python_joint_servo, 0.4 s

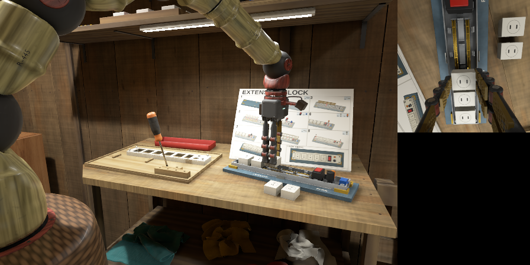R joints 14 34 25 64 1 57 -106, 725 -174 873, 1 1 -100, -100 -3 -1, 45. Torso joints 140. Base. Camera -48 -530 1130, 74 64 -21, 65 -76 -2
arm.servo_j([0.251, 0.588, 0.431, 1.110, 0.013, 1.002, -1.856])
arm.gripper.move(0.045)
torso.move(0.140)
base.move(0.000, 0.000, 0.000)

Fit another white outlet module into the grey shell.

arm.servo_j([0.252, 0.606, 0.428, 1.099, 0.017, 1.009, -1.868])
arm.gripper.move(0.036)
